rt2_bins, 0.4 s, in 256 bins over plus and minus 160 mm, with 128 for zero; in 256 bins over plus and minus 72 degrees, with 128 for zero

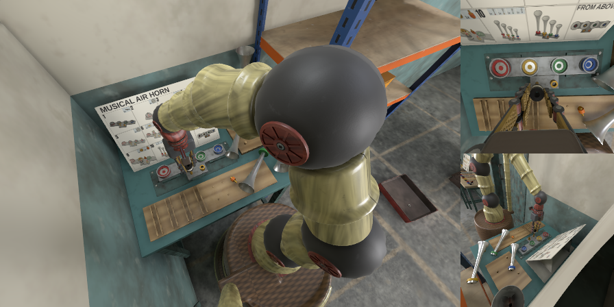R 418 186 105, 0 0 -100, 7 -100 0, 30. Camera 37 167 774, 47 -20 -86, -39 -92 0

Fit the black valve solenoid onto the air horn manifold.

0 128 128 126 128 128 128 208
